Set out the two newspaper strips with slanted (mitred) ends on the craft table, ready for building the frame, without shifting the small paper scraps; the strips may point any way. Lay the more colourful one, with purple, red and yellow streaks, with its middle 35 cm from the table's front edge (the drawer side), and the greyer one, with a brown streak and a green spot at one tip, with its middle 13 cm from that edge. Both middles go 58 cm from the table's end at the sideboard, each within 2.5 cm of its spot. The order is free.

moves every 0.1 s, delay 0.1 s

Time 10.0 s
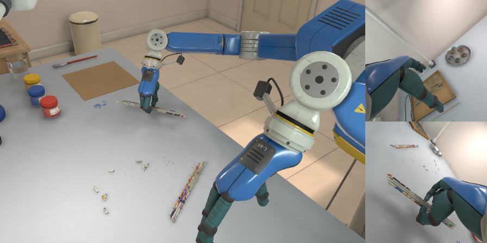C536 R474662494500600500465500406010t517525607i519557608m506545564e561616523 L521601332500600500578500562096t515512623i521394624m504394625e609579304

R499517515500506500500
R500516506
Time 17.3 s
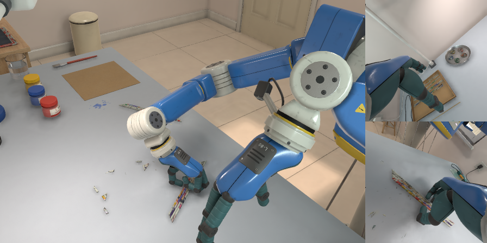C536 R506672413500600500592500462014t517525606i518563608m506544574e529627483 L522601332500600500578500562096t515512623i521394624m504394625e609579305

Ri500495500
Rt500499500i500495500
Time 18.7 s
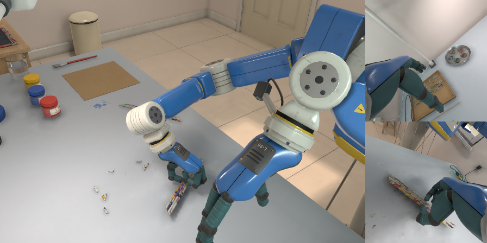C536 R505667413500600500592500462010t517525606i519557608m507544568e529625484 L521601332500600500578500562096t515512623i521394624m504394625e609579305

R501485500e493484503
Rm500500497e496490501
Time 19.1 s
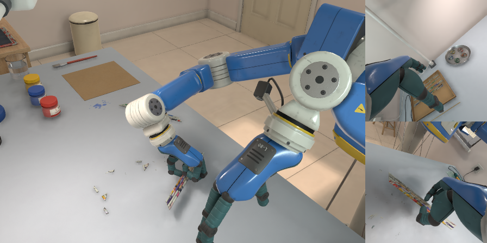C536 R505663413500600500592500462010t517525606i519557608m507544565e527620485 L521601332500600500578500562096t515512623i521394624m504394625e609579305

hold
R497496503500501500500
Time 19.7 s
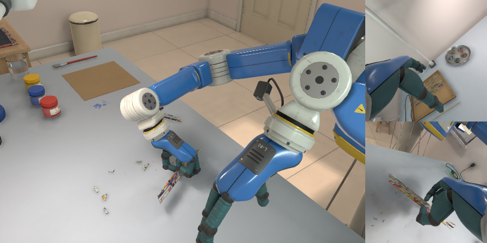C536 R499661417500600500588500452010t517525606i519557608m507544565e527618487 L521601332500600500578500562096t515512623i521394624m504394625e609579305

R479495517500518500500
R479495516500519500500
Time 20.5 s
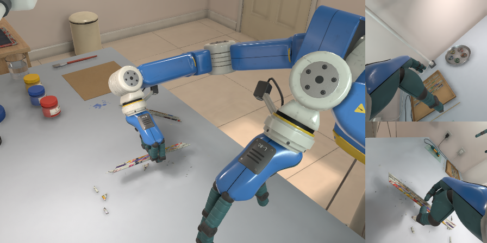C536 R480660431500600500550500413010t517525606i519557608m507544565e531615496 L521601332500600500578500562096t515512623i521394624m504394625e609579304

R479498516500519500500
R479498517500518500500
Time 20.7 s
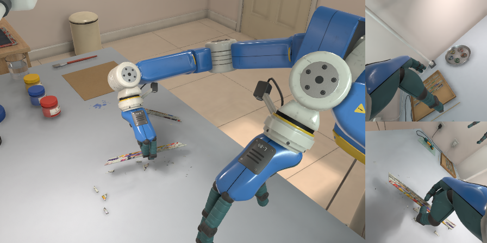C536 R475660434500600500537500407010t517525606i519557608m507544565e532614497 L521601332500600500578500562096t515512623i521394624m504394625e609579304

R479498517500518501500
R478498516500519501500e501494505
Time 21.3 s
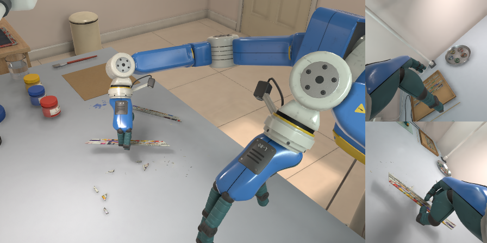C536 R461660444500600499498499400010t517525606i519557608m507544565e533612500 L521601332500600500578500562096t515512623i521394624m504394625e609579304

R478498517501519501500
R479498517500518500500
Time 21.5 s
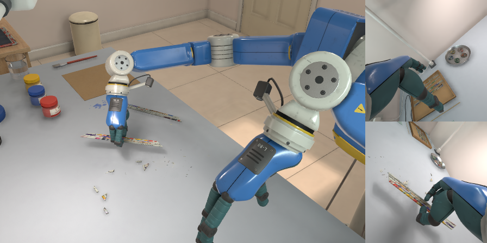C536 R456660448500600500484500401010t517525606i519557608m507544565e533611501 L521601332500600500578500562096t515512623i521394624m504394625e609579304

R478498516500519500500
R478499516500519501500i501495497
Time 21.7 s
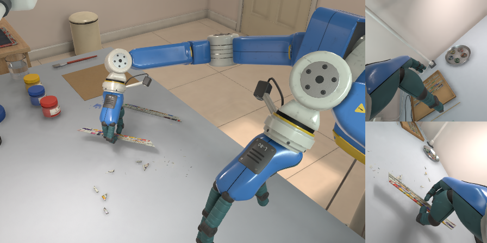C536 R451660451500600499470500405010t517525606i519557608m507544565e533611500 L521601332500600500578500562096t515512623i521394624m504394625e609579304

R478499516501518501500
R479499516500518500500
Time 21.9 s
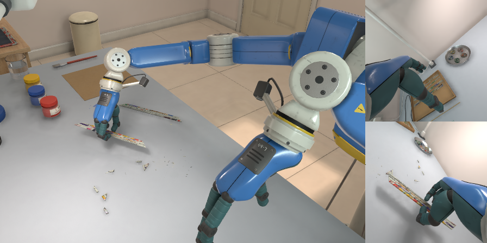C536 R446660455500600500458500409010t517525607i519557608m507544565e532611500 L521601332500600500578500562096t515512623i521394624m504394625e609579304

R479500516500519500500
R480503515500518501500
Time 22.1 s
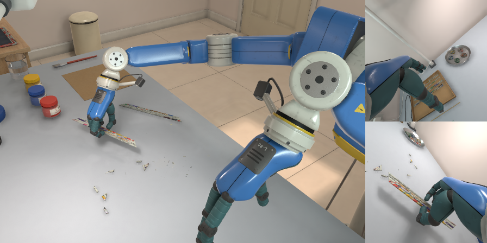C536 R441661458501600500446500416010t517525607i519557608m507544565e531610499 L521601332500600500578500562096t515512623i521394624m504394625e609579304

R481504514501517501500
R484505513501516501500
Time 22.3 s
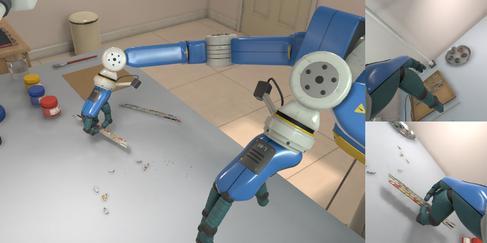C536 R436662461500600500435500424010t517525607i519557608m507544565e530610497 L521601332500600500578500562096t515512623i521394624m504394625e609579304

R487506510500514501500
R490509509500512500500
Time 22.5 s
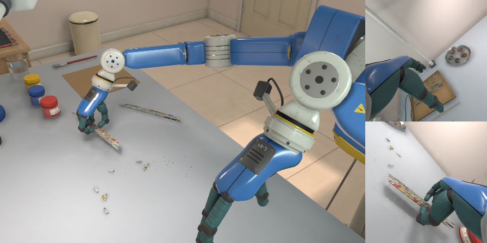C536 R433664464500600500428500431010t517525607i519557608m507544565e530611496 L521601332500600500578500562096t515512623i521394624m504394625e609579304

R492511507500510500500
R495512504500506501500
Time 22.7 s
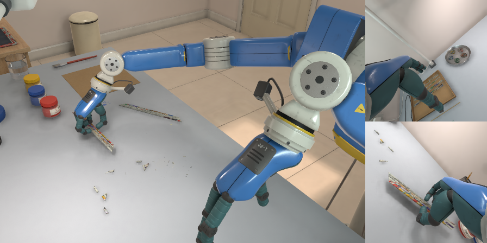C536 R431666465500600500423500437010t517525607i519557608m507544565e529612495 L521601332500600500578500562096t515512623i521394624m504394625e609579304

R498514502500503501500
R500511501
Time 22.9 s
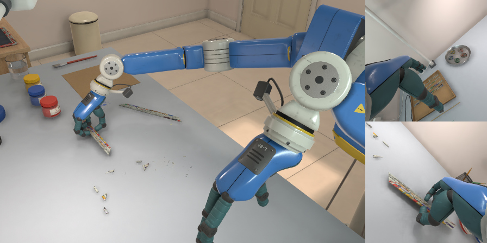C536 R430670466500600500421500438010t517525607i519557608m507544565e529613494 L521601332500600500578500562096t515512623i521394624m504394625e609579304

R501506500501501500500
hold
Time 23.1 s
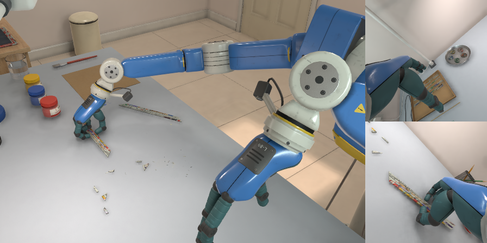C536 R430672466500600500421500439010t517525607i519557608m507544565e529614493 L521601332500600500578500562096t515512623i521394624m504394625e609579304

hold
R502498500
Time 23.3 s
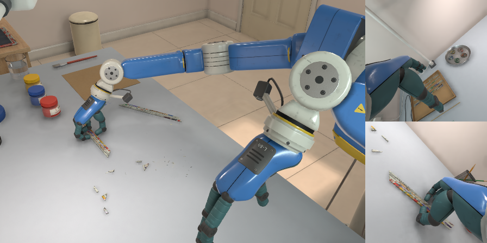C536 R430672466500600500421500439010t517525607i519557608m507544565e529614493 L521601332500600500578500562096t515512623i521394624m504394625e609579304

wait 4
R502497500
hold
hold
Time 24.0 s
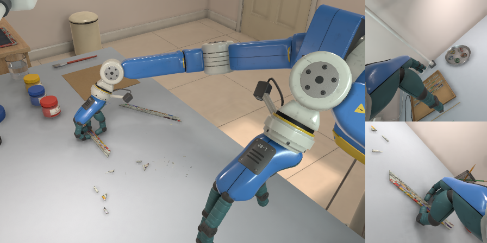C536 R430672466500600500421500439010t517525607i519557608m507544565e529614493 L521601332500600500578500562096t515512623i521394624m504394625e609579304

hold
Rt499500500i500497499
Rt499500500i500499500
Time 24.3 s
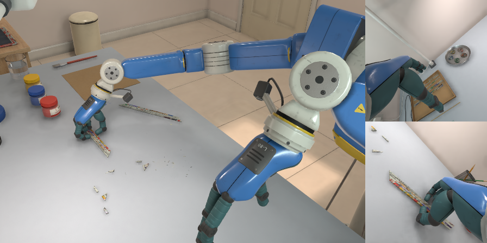C536 R430672466500600500421500439010t517525607i519557608m507544565e529614493 L521601332500600500578500562096t515512623i521394624m504394625e609579304

Rt500498500i500502500
Rt500495501i500505500
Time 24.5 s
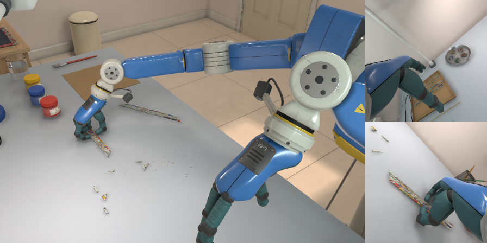C536 R430672466500600500421500439011t517524607i519557608m507544565e529614493 L521601332500600500578500562096t515512623i521394624m504394625e609579304

R502497499t499491501i498517499m500500502
R502496499t499488509i497526508m500499506
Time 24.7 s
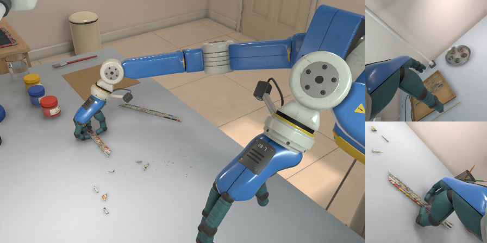C536 R430672466500600500421500439018t517520608i518562608m507544565e529614493 L521601332500600500578500562096t515512623i521394624m504394625e609579304

R502491500t499482515i497530517m500500506
R502484500t501484515m500500506
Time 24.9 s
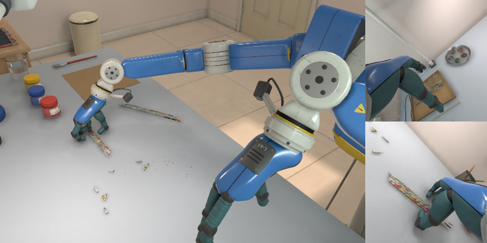C536 R430670465500600500421500439034t516512615i516579617m507543570e529613494 L522601332500600500578500562096t515512623i521394624m504394625e609579304

R503475501500500500500t500488509i499514509m500500504e499486507
R503463500t501498503
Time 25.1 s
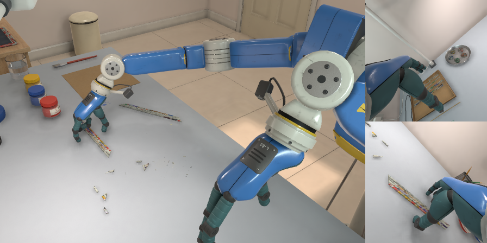C536 R431666465500600500421500439052t516501624i515592625m507543572e529611495 L522601332500600500578500562096t515512623i521394624m504394625e609579304

R510451500t500501501i500500501
R520449499t500501500i500498500
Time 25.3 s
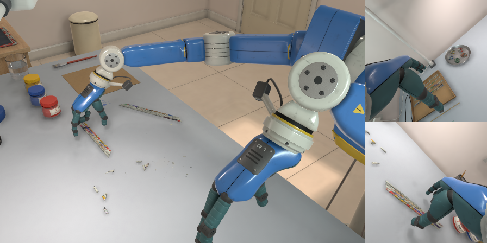C536 R432656466500600500421500439051t517502625i515593626m507543574e530606499 L521601332501600500578500562096t515512623i521394624m504394625e609579305

R531454500t498500500
R540465500
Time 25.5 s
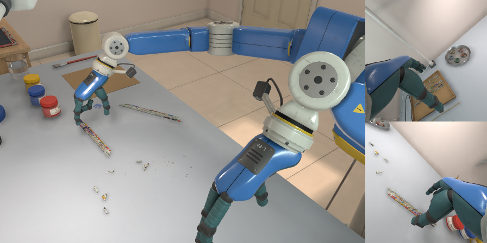C536 R438646466499600501421500439050t516502624i515592626m507543574e535599506 L521601332500600500578500562096t515512623i521394624m504394625e609579304

R543477499
R540487498
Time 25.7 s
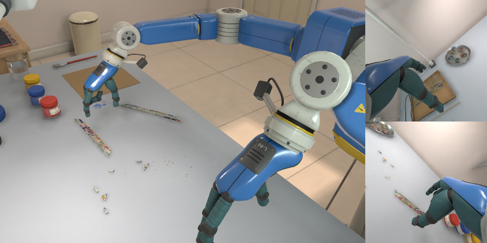C536 R446641466499600501421500439050t515502624i515591625m507543574e541592513 L521601332500600500578500562096t515512623i521394624m504394625e609579304

R530494498
R520497499e512489509
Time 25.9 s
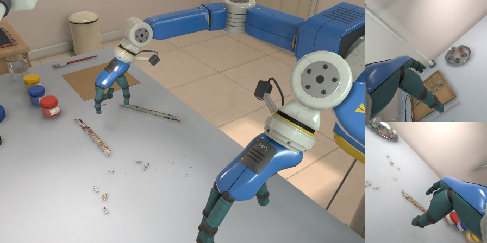C536 R453640465499600501421500439050t515502624i515591625m507543574e545588517 L522601332500600500578500562096t515512623i521394624m504394625e609579304

R510498499m500500501
hold
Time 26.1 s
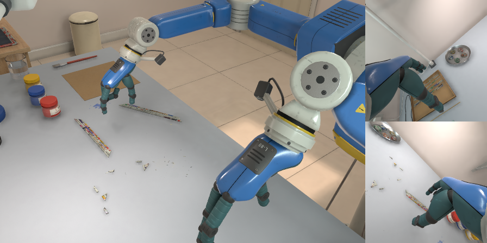C536 R455640465499600500421500439050t515502624i515591625m507543574e547586518 L522601332500600500578500562096t515512623i521394624m504394625e609580304

hold
hold
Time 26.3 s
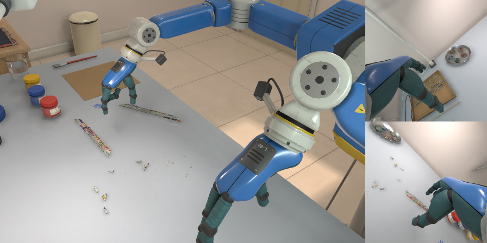C536 R455640465500600500421500439050t515502624i515591625m507543574e547586518 L521601332500600500578500562096t515512623i521394624m504394625e609579304

hold
hold
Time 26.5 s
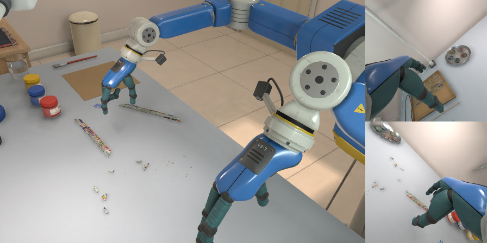C536 R455640465500600500421500439050t515502624i515591625m507543574e547586518 L521601332500600500578500562096t515512623i521394624m504394625e609579305

hold
hold
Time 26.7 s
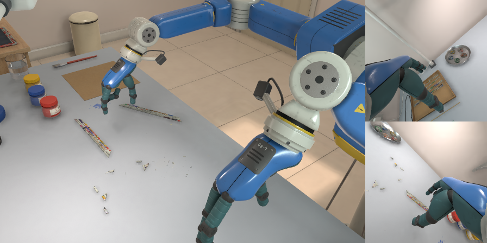C536 R455640465500600500421500439050t515502624i515591625m507543574e547586518 L521601332500600500578500562096t515512623i521394624m504394625e609579305

hold
hold
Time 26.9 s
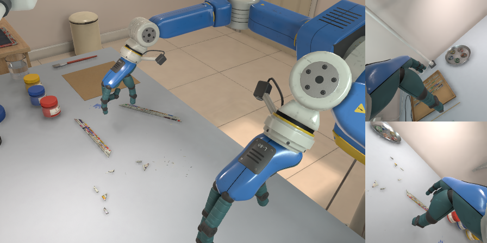C536 R455640465500600500421500439050t515502624i515591625m507543574e547586518 L521601332500600500578500562096t515512623i521394624m504394625e609579305

done
